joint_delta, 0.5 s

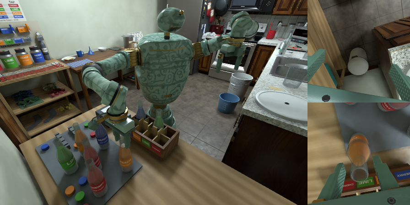R joints 102 50 -88 70 -129 117 39, 577 -393 181, 0 0 -100, -85 -53 1, 48. L joints 135 44 -97 106 163 -124 106, 427 199 348, 0 0 -100, 0 100 0, 110. Torso joints 296. Base. Camera 979 -406 615, -79 28 -55, 33 94 0

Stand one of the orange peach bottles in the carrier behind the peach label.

R489502504504501489508460 B500500500
